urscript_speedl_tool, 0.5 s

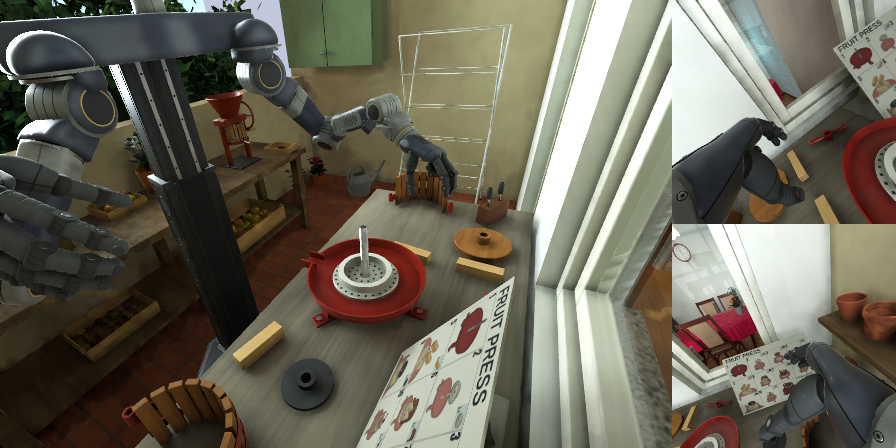R -224 139 256, 69 62 36, 47 -1 -88, 96, tips 15 -12 123, 21 106 124, 4 106 125, -13 107 122, -28 104 102. L 193 346 677, 8 95 -30, -72 26 64, 75, tips 15 -3 125, 23 -94 126, 6 -92 125, -10 -40 66, -21 -39 60. Base. Camera 563, -4 53 85, 100 8 0

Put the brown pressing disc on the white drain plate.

speedl(in_tool([0.000, 0.000, 0.000, 0.00, 0.00, 0.00]), a=5) # right
rq_move(0) # right
set_thumb([0.000, 0.000, 0.000]) # right
set_index([0.000, 0.000, 0.000]) # right
set_middle([0.000, 0.000, 0.000]) # right
set_ring([0.000, 0.000, 0.000]) # right
set_little([0.000, 0.000, 0.000]) # right
speedl(in_tool([-0.083, -0.052, 0.001, 0.09, -0.02, -0.72]), a=5) # left
rq_move(84) # left
set_thumb([0.000, -0.013, -0.001]) # left
set_index([0.000, 0.011, -0.001]) # left
set_middle([0.000, 0.011, 0.000]) # left
set_ring([0.000, 0.000, -0.003]) # left
set_little([-0.001, 0.000, -0.003]) # left
set_base([0.000, 0.000, 0.000])
